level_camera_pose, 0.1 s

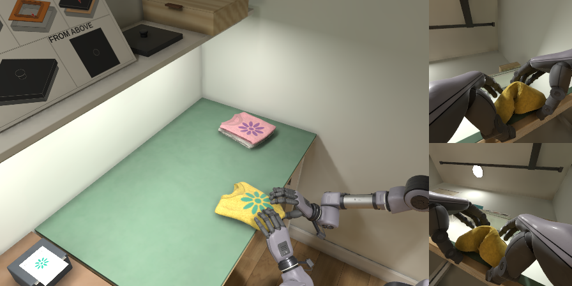R 219 921 814, -98 18 -1, -18 -98 0, 71, tips 15 4 125, 24 90 125, 5 90 125, -15 90 121, -37 90 108. L 187 922 757, -44 17 88, 7 98 -16, 71, tips 15 -4 125, 24 -90 126, 5 -90 125, -15 -90 122, -37 -89 109. Base. Camera 938, 0 61 79, 100 -1 0
R555730454402518499482402500071t500500500i500500500m500500500r500500500l500500500 L547730439456517588507598484071t500500500i500500500m500500500r500500500l500500500 B500500500

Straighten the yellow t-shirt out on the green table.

R555730454402518499482402500067t501501500i500499500r500499500 L547730439456517588507598484067t500498500l499499500
